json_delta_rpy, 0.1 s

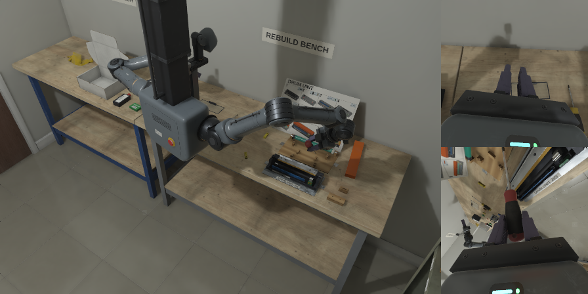R 353 -518 229, -6 63 -77, -58 -65 -49, 33. L 484 380 192, 77 0 -64, 0 -100 -1, 18. Base. Camera -793 -1054 1316, 53 52 -67, 69 -73 -2

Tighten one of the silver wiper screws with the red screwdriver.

{"right": {"position": {"x": 1.7, "y": 23.0, "z": 0.4}, "rotation": {"roll": 0.7, "pitch": 6.5, "yaw": -3.4}, "grip": 0.33}}
